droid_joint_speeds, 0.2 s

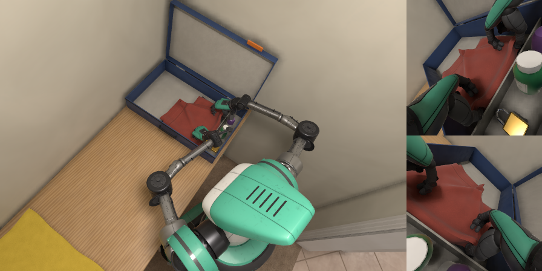R joints 70 82 -76 100 87 -43 -6, 508 -390 53, -4 -2 -100, 93 37 -4, 35, tips 15 22 124, 24 71 125, 6 72 125, -10 41 64, -22 39 59. L joints 82 -10 -92 78 40 -82 84, 446 -216 51, -5 0 -100, -99 15 5, 36, tips 15 -20 124, 23 -72 125, 6 -71 125, -10 -42 64, -22 -40 58. Torso joints 236. Base. Camera 104 269 1265, 26 -37 -89, -63 -77 14

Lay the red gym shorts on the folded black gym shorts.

[0.00, -0.02, 0.01, -0.03, 0.01, -0.01, -0.02, 0.64, 0.000, 0.000, 0.000, 0.000, 0.000, 0.000, 0.000, 0.000, 0.000, 0.000, 0.000, 0.000, 0.003, -0.001, 0.006, 0.00, 0.00, 0.01, -0.02, 0.00, 0.01, -0.02, 0.71, 0.005, -0.039, -0.005, 0.000, 0.007, 0.000, 0.000, 0.014, 0.000, 0.000, 0.005, -0.005, 0.004, 0.006, -0.002, 0.000, 0.000, 0.000, 0.00]
